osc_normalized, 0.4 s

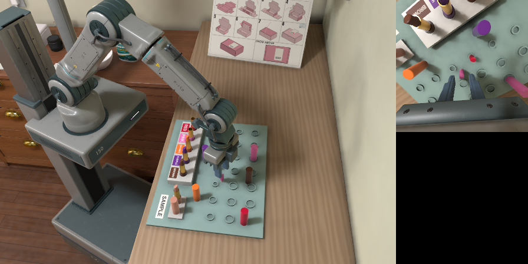R 609 16 66, 0 0 -100, 10 100 0, 28. Camera 927 -548 912, -39 57 -72, 86 51 -6

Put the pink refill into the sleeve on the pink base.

[0.003, 0.001, -0.128, 0.000, 0.000, 0.000, 0.49]
